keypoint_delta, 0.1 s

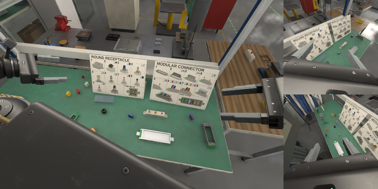R 227 285 178, -75 58 31, 41 3 91, 75. L -336 353 386, 71 49 50, 51 13 -85, 110. Base. Head 27 54. Camera 826, 0 81 59, 100 0 0

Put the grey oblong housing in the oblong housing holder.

R514546501507510526529509514 L500500500
